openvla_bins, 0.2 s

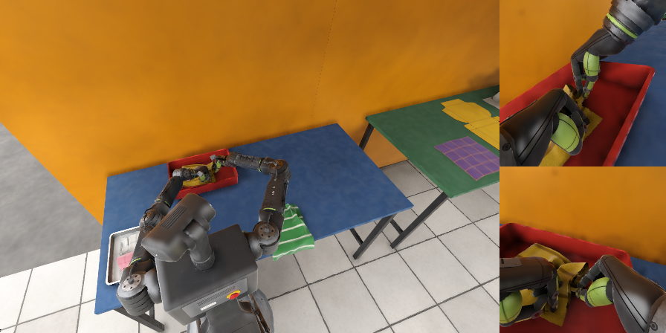R -203 17 1421, -42 67 61, -22 -73 65, 0, tips 13 39 125, 16 52 126, 6 45 63, -10 42 56, -22 42 51. L -236 74 1405, 40 60 70, -23 80 -55, 0, tips 21 -44 80, 17 -47 124, 6 -43 75, -10 -41 66, -22 -39 60. Base. Camera 1909, -2 -67 -74

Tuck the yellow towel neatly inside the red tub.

130 131 126 128 128 128 1 128 128 128 128 128 128 128 128 128 128 128 128 128 128 128 128 128 128 128 128 128 0 128 128 128 128 127 128 128 128 128 128 128 128 128 128 128 128 128 128
